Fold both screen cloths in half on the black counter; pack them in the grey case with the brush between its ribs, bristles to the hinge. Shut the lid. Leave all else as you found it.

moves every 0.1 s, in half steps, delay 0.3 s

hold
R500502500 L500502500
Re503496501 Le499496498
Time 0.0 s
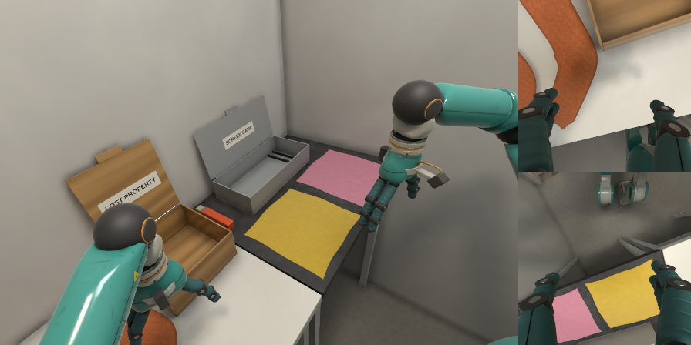C535 R561604359500600500416500446126t500425646i512574647m488574647e629570378 L451618311501600499584500555126t500575645i512426647m488426647e453582241

hold
Re504486500 Le502482495
Re506482499 Le504476494
Re508478498 Le503472492
R498504501e507478501 L500504500e501474493
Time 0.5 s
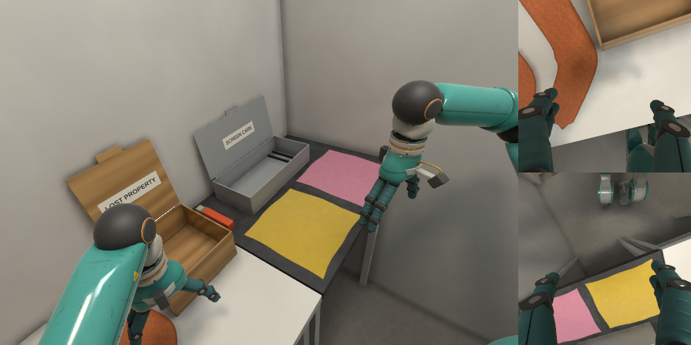C535 R561604359500600500416500446126t500425646i512574647m488574647e630569378 L451618311501600499584500555126t500575645i512426647m488426647e453581240

R498502501e507474501 Le501468493
Re507474501 Le502466495
Re507474501 L500502500e502466495
Re506472499 Le502464495
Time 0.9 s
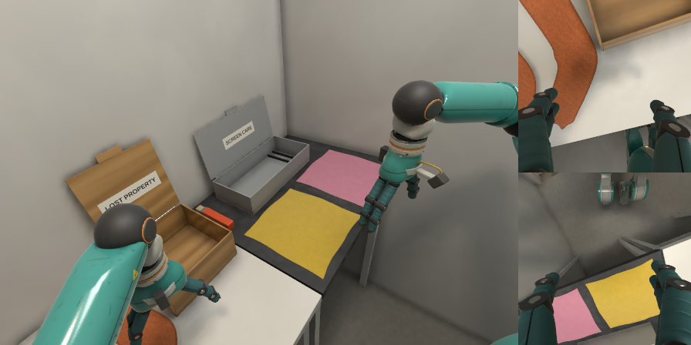C535 R561604359500600500416500446126t500425646i512574647m488574647e631563378 L451618311501600499584500555126t500575645i512426647m488426647e453574239

Re506470499 Le503464496
Re504472500 Le501466497
Re504472500 Le501466497
R500500500e504474500 L498500501e502466499
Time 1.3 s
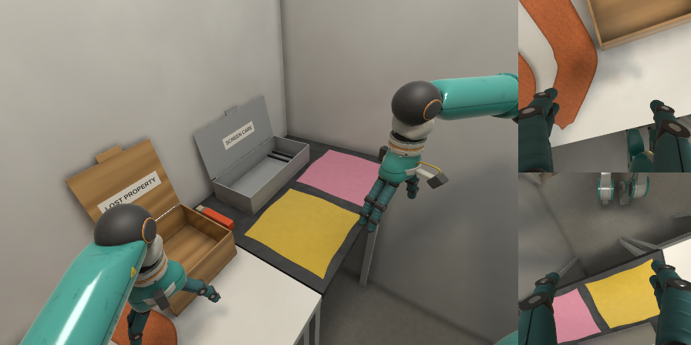C535 R561604359500600500416500446126t500425646i512574647m488574647e633557378 L451618311501600499584500555126t500575645i512426647m488426647e454567238

Re502476499 Le502472499
R500498500e502480499 L500498500e502476499
Re502484499 Le502480499
R500498500e500488500 L500498500e500484500
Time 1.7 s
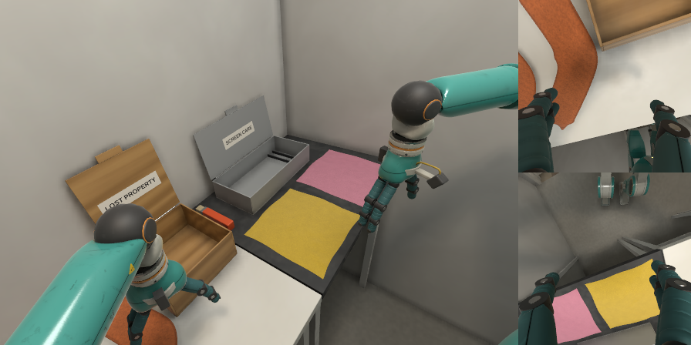C535 R561604359500600500416500446126t500425646i512574647m488574647e633551378 L451618311501600499584500555126t500575645i512426647m488426647e454560237

R500498500e500492500 L500498500e500490500
hold
hold
hold
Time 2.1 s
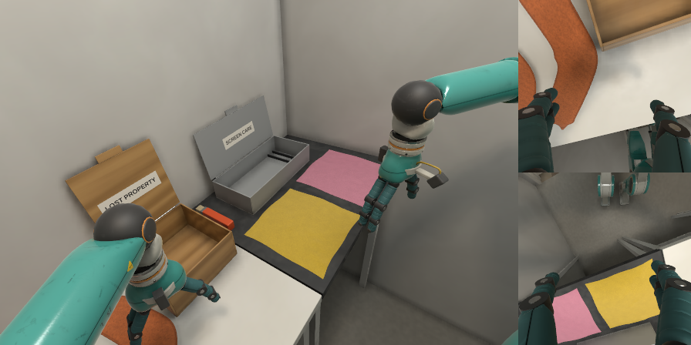C535 R561604359500600500416500446126t500425646i512574647m488574647e634549378 L451618311501600500584500555126t500575645i512426647m488426647e454556237

L500498500
hold
R498500501500502500500t500504500i500496500m500496500 L504498500500502500500t500496500i500504500m500504500
R487502504500516500500t500512500i500488500m500488500 L528496506500516500500t500488500i500512500m500512500
R474506506500530500500 L555494511500530500500t500488500i500512500m500512500
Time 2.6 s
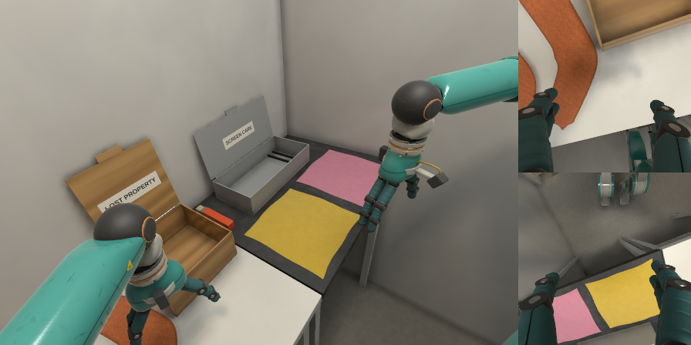C535 R561604359500600500416500446126t500425646i512574647m488574647e634549378 L451618311501600499584500555126t500575645i512426647m488426647e454556237

R468508507500534500500t500510499i500490499m500490499 L567492514501534502500t500490500i500511500m500511500
R467508505501536502500t500507500i500489500m500489500 L568490516501536502500t500493500i500511500m500511500
R467506505501536502500t500506500i500489500m500489500 L567492514500536500500t500495500i500511500m500511500
R468506507501536502500t500506500i500488500m500488500e473492495 L569492513500536500500t500495500i500511500m500511500
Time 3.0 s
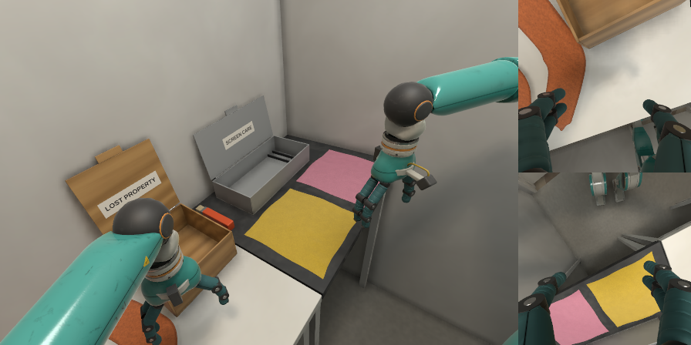C535 R555605360500600500406500465103t500439646i512559647m488559647e629549378 L463617314500600500593500536103t500561646i512441647m488441647e454555239

R468508507500536500500t500506500i500489500m500489500e471492494 L569492513500536500500t500494500i500511500m500511500e507482528
R468508507500536500500t500507500i500488500m500488500e471494496 L570490515500536500500t500492500i500511500m500511500e510480529
R468508507501536502500t500508500i500488500m500488500 L568492516500536500500t500491500i500511500m500511500
R468508507501536502500t500509500i500488500m500488500 L567494514500536500500t500491500i500512500m500512500
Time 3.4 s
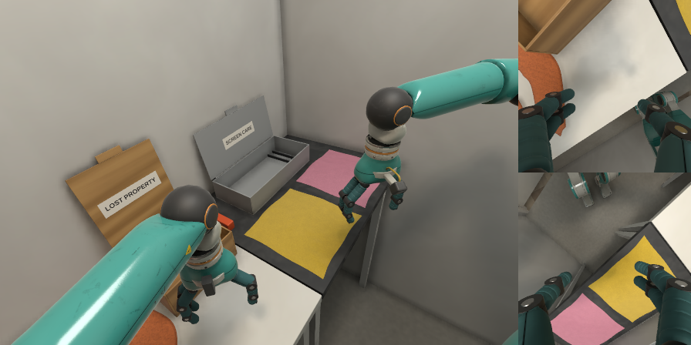C535 R548607361500600500400500491081t500446646i512545647m488545647e623548378 L477615317499600500600501509082t500554646i512455647m488455647e455553245

R468506507501536502500t500509500i500488500m500488500 L567492514500536500500t500491500i500512500m500512500
R467506505500536500500t500509500i500488500m500488500 L569492513500536500500t500492500i500512500m500512500
R468508507500536500500t500510500i500488500m500488500 L569492513500536500500t500492500i500512500m500512500
R468508507501534502500t500512500i500494500m500494500 L569492513500536500500t500489500i500506500m500506500e519482544
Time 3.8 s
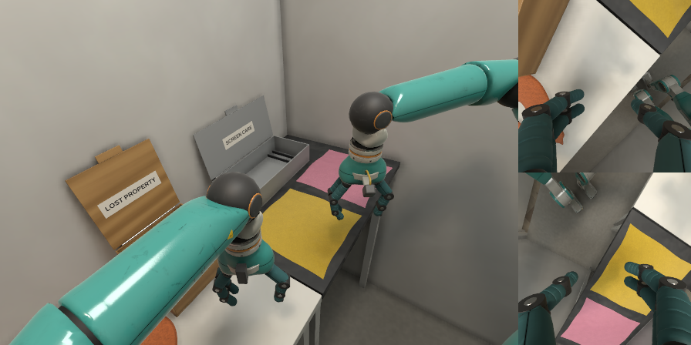C535 R542609363500600500401500515060t500456646i512533647m488533647e616547377 L490613320499600500599501486061t500544646i512467647m488467647e457550253

R468508507501534502500t500512500i500496500m500496500 L569492513500536500500t500488500i500505500m500505500e522480545
R470506506501534502500t500513500 L564492513500534500500t500487500e521484543
R479504503501522502500t500506498i500493498m500493498 L539496507499522498500t500496499i500505499m500505499e514492529
Rt500503500i500499500m500499500 Lt500489496i500510497m500510497
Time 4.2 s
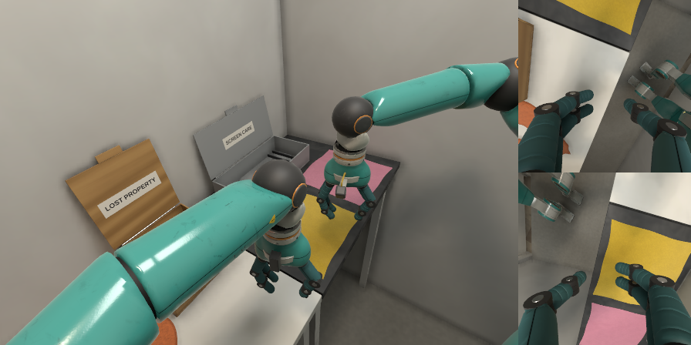C535 R534611364500600501410499543034t500471646i512522647m488522647e610548376 L507611323498600501590502457036t500530646i512477647m488477647e461546263

Rt500502500 L500500500t500495499i500502499m500502499
Lt500490497i500505498m500505498
Rt500502500 Lt500502501i500496501m500496501
Lt500503502i500495502m500495502
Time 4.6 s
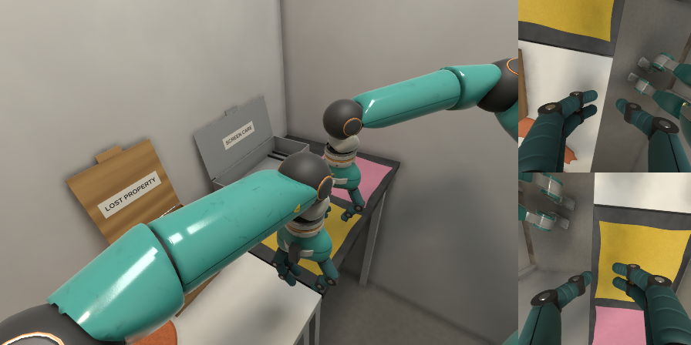C535 R532611364499600501413499549026t500477645i512520647m488520647e608548375 L510611324499600500587501451020t500521644i512484645m488484645e463545267

Lt500504502i500495502m500495502 B501500500
B508499496
Li500499500m500499500 B522498489
B538497482
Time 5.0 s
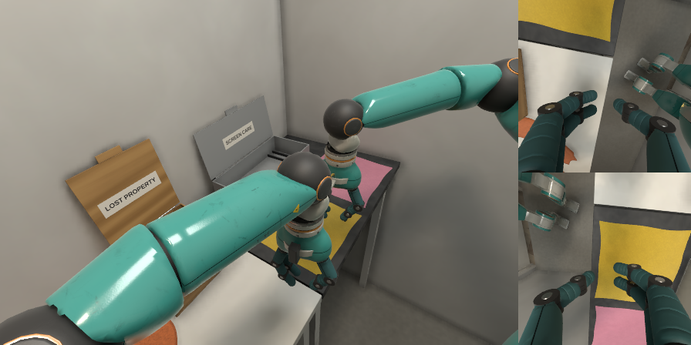C535 R532611365499600501413499549025t500478645i512521647m488521647e608548375 L510611324499600500587501451025t500522645i512480647m488480647e463545267

R495506509497500499500 B550495476
B556494473
B557494472
B552495475
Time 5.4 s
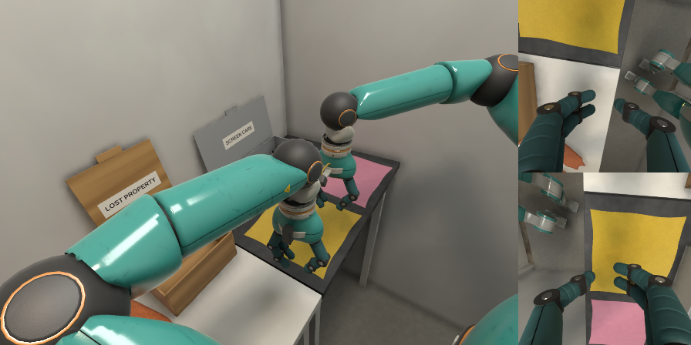C535 R531611383499600501416499554025t500478645i512521647m488521647e607548387 L506611344499600501584501446026t500522645i512479647m488479647e457545285

B543496479
R501498497 B529498485
B514499493
hold
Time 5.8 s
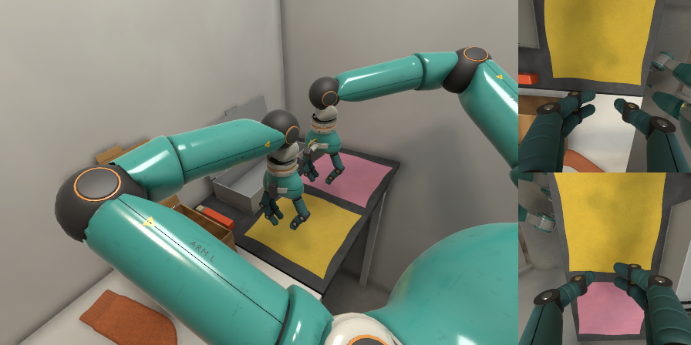C535 R531611405499600500419499559025t500478645i512521647m488521647e607548406 L503611367499600500581501441026t500522645i512479647m488479647e450545316

hold
hold
hold
hold
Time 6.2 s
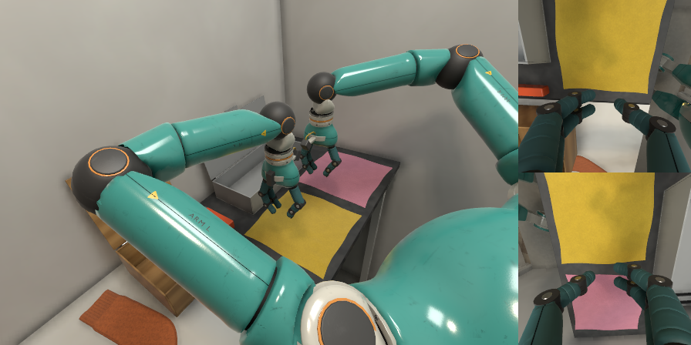C535 R531611408499600501420499560025t500478645i512521647m488521647e607548409 L503611370499600501580501440026t500522645i512479647m488479647e449545321

hold
hold
hold
hold
hold
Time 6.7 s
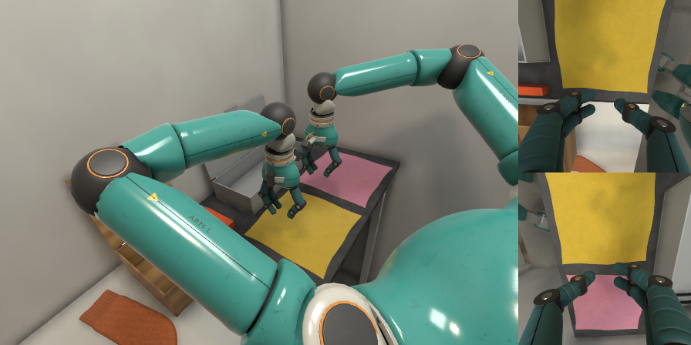C535 R531611408499600501420499560025t500478645i512521647m488521647e607548408 L503611371499600500580501440026t500522645i512479647m488479647e449545320

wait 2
R495540507497500495500 L494540505496500496500
R487582515494500487500 L486578512489500492500
R486602521492500484500 L480598514486500489500
R486596521495500485500e450548507 L483592515488500490500e491546522
R491584513496500488500e457542503 L487582509491500491500e495536518
R494568510496500493500e470538503 L492566506495500494500
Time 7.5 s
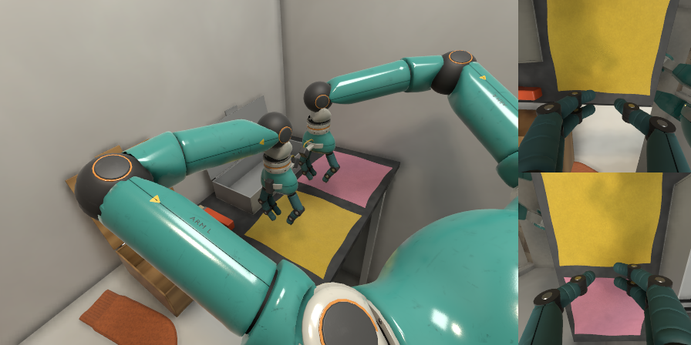C535 R529625411507600497420507560025t500478645i512521647m488521647e600555411 L501624372504600494580493440026t500522645i512479647m488479647e447553324

R496552506498500496500e484530504 L495550503
R499536503e493520504 L499534503
R500520500e498506501 L500520500
hold
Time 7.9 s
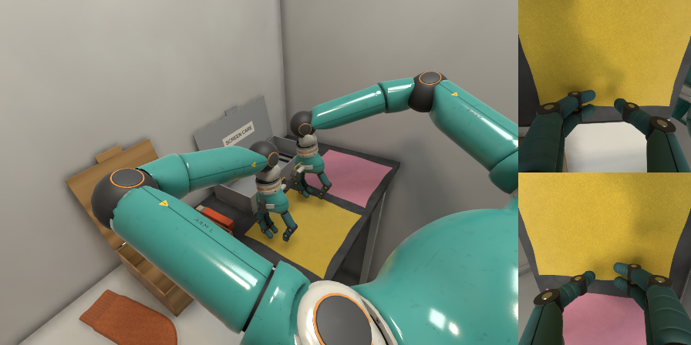C535 R528639413513599494421514560025t500478645i512521647m488521647e593564411 L499638374509599489579486441026t500522645i512479647m488479647e446559327

L502504499498500501500
Ri500502501m500501500
R501504497
hold
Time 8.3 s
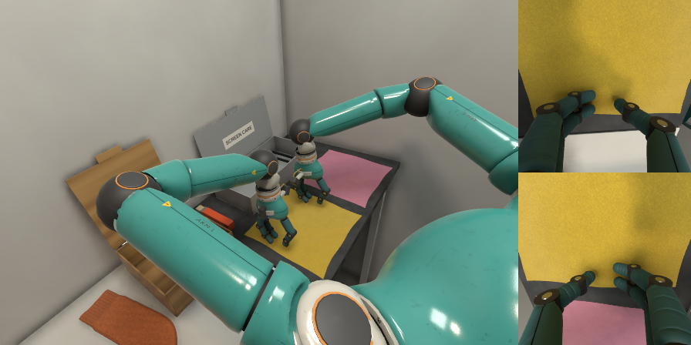C535 R528642413513599495421513560025t500478645i512520646m488520647e593564411 L499641374509599489579487441026t500522645i512479646m488479647e446560328

R503504496i500503501m500502500 L501504497i500499501
R509504491 L509504491m500499500
R517504485i500503501 L517504485
R524506481m500499500 L522504482
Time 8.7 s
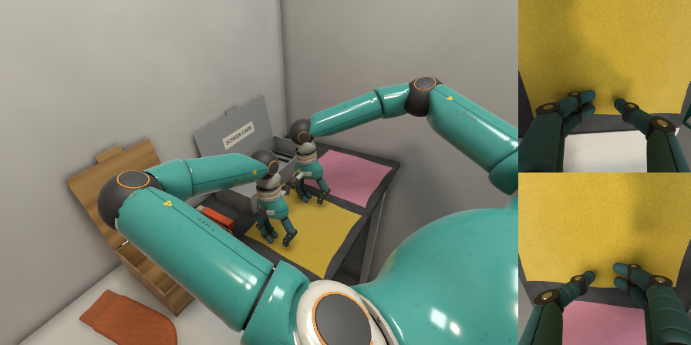C535 R528642413513599495421513560026t500478645i512521646m488521646e593564411 L499641374508599489580487441026t500522645i512479646m488479647e446560328

R526508480i500498501m500499500 L525506479
R528510480i500494500 L527508478i500507500
R528510480i500491500 L525508479497500499500i500510499
R522512485503498501500i500488499 L519510484502500504500i500513499
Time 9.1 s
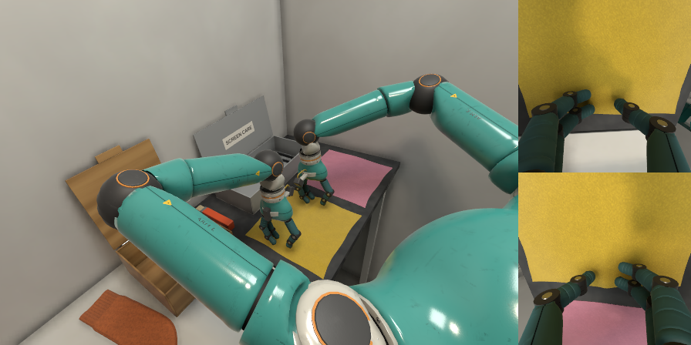C535 R532641410511599496421512560030t500478645i512530648m488521646e597563412 L503641371508599490580488441031t500522645i512471648m488479647e447559328

R513512491509498509500i500486498 L511510490505502511500i500515498
R509514496511498513500i500485498 L507510492507502514500i500516497m500501500
R507512496508500512500i500486498 L504508496509502513500i500514497
R507508496505500506500i500488498 L503506496506500508500
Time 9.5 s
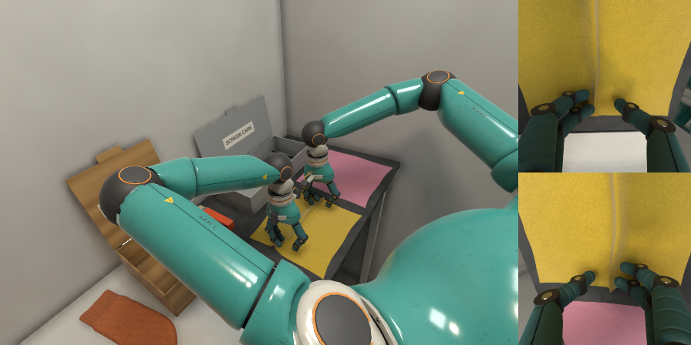C535 R534642408507600499420506560029t500478645i512527648m488521646e602561413 L505641369503600494580494441029t500522645i512474648m488478647e448558330

Ri500489498 L499502498502500504500
Li500502500
Rt500497501i500498499 Li500499500
Ri500503500 Li500495501
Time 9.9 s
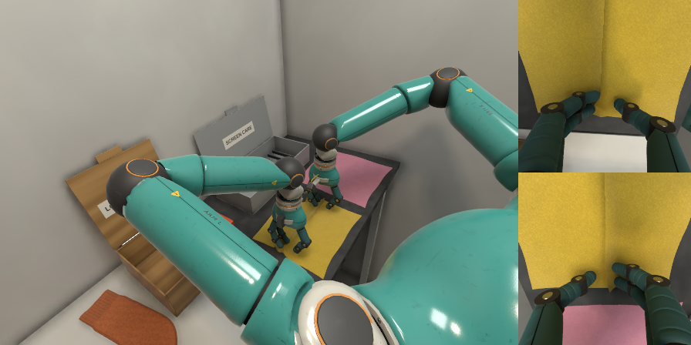C535 R535643407500600504420498560020t500480645i512514646m488521646e606561413 L506642369497600499580502440022t500522645i512487645m488479647e450557331

Rt500496501i500507501 Li500493501m500499500
Ri500507501 Lt500500501
Rt500502501i500497501m500495500 Lt500496501i500503501m500505500
Ri500497501 Lt500496500i500504500m500505500
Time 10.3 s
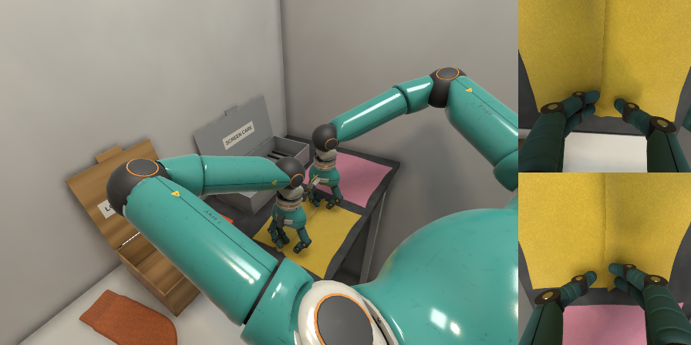C535 R535643407501600504420498560021t500480645i512516646m488521646e606561413 L506642369497600499580502440024t500522645i512483646m488479647e450557331

Rt500503501i500496500m500495500 Lt500494500i500505500m500505500
Rt500505500i500494499m500495500 Lt500494500i500505500m500505500
Rt500505500i500494499m500495500 L498504501t500494500i500505500m500505500
Rt500501500i500495500m500495500 Lt500493499i500505500m500505500
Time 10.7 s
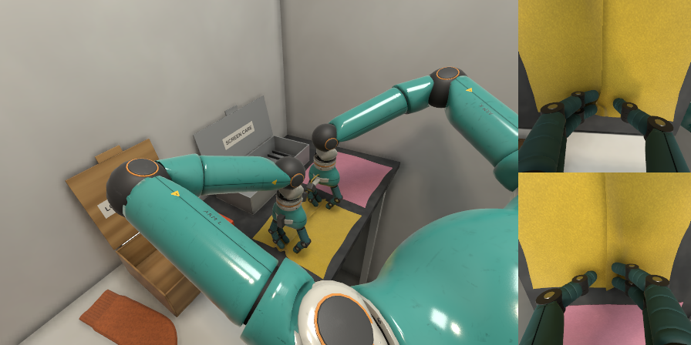C535 R535642407501600504420498560018t500481646i512517647m488516647e606560413 L506642369497600498580501440018t500519646i512485647m488484647e450557331

Ri500496500m500495500 Lt500492499i500505500m500505500
Rt500499500i500495500m500495500 Lt500493499i500505500m500505500
Ri500495500m500495500 Lt500493499i500506500m500505500
Ri500495500m500495500 Lt500494500i500506500m500505500
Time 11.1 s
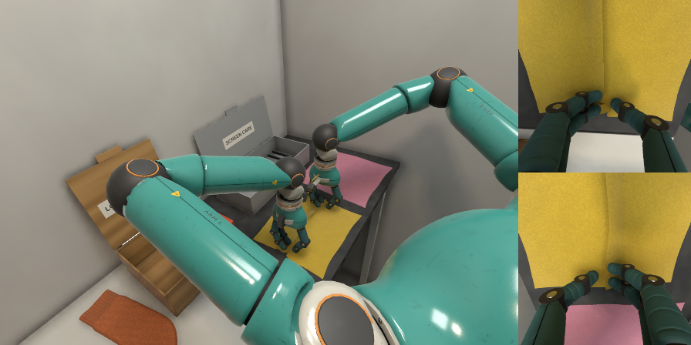C535 R535642407501600504420499560011t500482646i512511647m488510647e606560413 L506642369497600498580501440008t500515646i512490647m488490647e450557331

Ri500494500m500495500 Lt500494500i500501500m500506500
Ri500494500m500494500 Lt500494499m500506499
Rt500503499i500497499m500498499 Lt500496498i500504498m500502499
Rt500509497i500493497m500495497 Lt500491496i500509497m500505498
